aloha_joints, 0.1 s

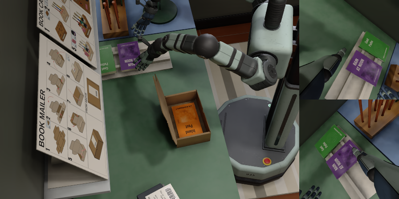R joints 115 23 54 72 31 -32 47, 631 -52 160, -3 91 -42, 50 -35 -79, 25, tips 47 87 63, 23 120 81, 4 129 86, -15 122 82. L joints 136 11 29 98 15 -9 100, 605 49 161, 44 -78 -44, -24 -57 78, 22, tips 46 -87 63, 22 -118 85, 3 -126 89, -15 -119 85. Torso joints 617. Base. Camera 225 1262 1653, 16 -53 -83, -98 -20 -7
[2.368, 0.193, 0.513, 1.708, 0.261, -0.164, 1.739, 0.28, 0.046, -0.087, 0.063, 0.022, -0.118, 0.085, 0.003, -0.126, 0.089, -0.015, -0.119, 0.085, 2.006, 0.406, 0.944, 1.253, 0.544, -0.565, 0.822, 0.31, 0.047, 0.087, 0.063, 0.023, 0.120, 0.081, 0.004, 0.129, 0.086, -0.015, 0.122, 0.082, 0.617, 0.000, 0.000, 0.000]

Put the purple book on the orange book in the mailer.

[2.296, 0.141, 0.513, 1.585, 0.281, -0.144, 1.770, 0.28, 0.046, -0.087, 0.063, 0.022, -0.120, 0.082, 0.003, -0.129, 0.086, -0.015, -0.121, 0.082, 1.912, 0.279, 0.900, 0.942, 0.475, -0.727, 0.733, 0.31, 0.047, 0.087, 0.063, 0.022, 0.121, 0.082, 0.004, 0.129, 0.085, -0.015, 0.122, 0.082, 0.617, 0.000, 0.000, 0.000]
